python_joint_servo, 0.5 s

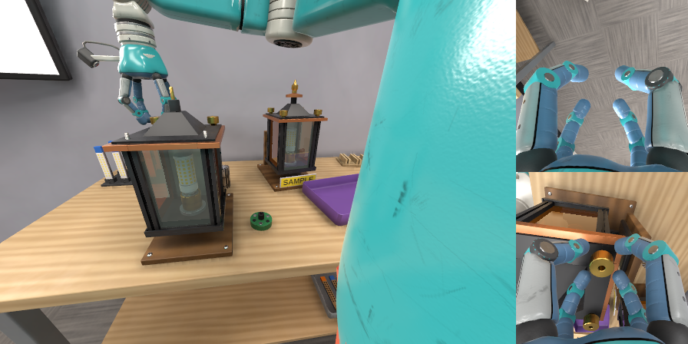R joints 83 58 -66 84 95 -96 130, 527 -281 1028, 0 0 -100, 6 -100 0, 39, tips 0 -26 123, 26 0 123, 0 26 123, -27 0 123. L joints 82 99 -54 139 -61 94 -138, 272 329 1094, 0 2 -100, -94 34 1, 41, tips 0 27 124, 27 0 123, 0 -28 123, -27 0 123. Torso joints 446. Base. Head -57 24. Camera 127 -77 1073, 50 -76 -41, -84 -55 0
right.servo_j([1.450, 1.014, -1.158, 1.472, 1.651, -1.669, 2.276])
right.gripper.move(0.039)
right.move_thumb(0.000, -0.026, 0.123)
right.move_index(0.026, 0.000, 0.123)
right.move_middle(0.000, 0.026, 0.123)
right.move_ring(-0.027, 0.000, 0.123)
left.servo_j([1.439, 1.731, -0.939, 2.430, -1.070, 1.645, -2.400])
left.gripper.move(0.041)
left.move_thumb(0.000, 0.027, 0.124)
left.move_index(0.027, 0.000, 0.123)
left.move_middle(0.000, -0.028, 0.123)
left.move_ring(-0.027, 0.000, 0.123)
torso.move(0.446)
base.move(0.000, 0.000, 0.000)
head.move(-0.992, 0.422)

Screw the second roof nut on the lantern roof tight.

right.servo_j([1.426, 1.004, -1.119, 1.468, 1.630, -1.691, 1.263])
right.move_index(0.025, 0.000, 0.122)
right.move_ring(-0.027, 0.000, 0.124)
left.servo_j([1.433, 1.731, -0.943, 2.434, -1.078, 1.638, -2.400])
left.move_index(0.028, 0.000, 0.123)
torso.move(0.449)
head.move(-0.990, 0.422)
